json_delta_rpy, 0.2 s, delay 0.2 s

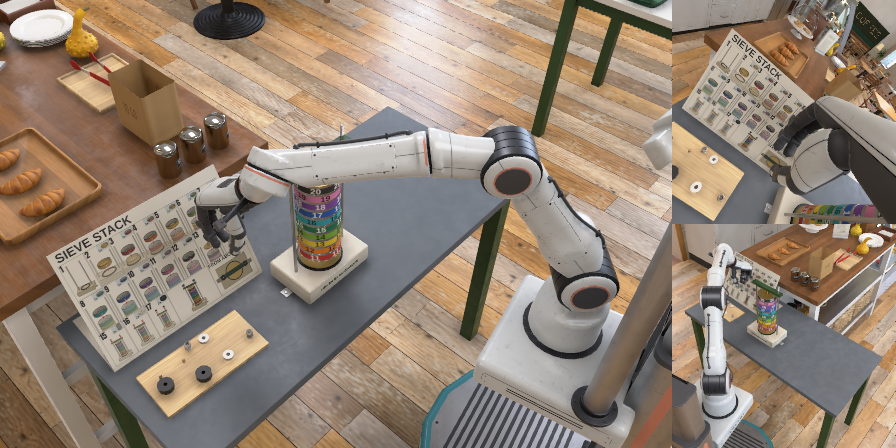R 717 321 261, -1 0 -100, 99 -15 -1, 23, tips 21 44 176, 33 89 178, 9 89 178, -14 57 94, -30 55 85. Base. Camera 7 1006 1303, 38 -59 -72, -84 -54 0

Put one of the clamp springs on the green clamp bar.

{"arm": {"position": {"x": 7.3, "y": 29.6, "z": -37.0}, "rotation": {"roll": 0.0, "pitch": -0.1, "yaw": 0.2}}}
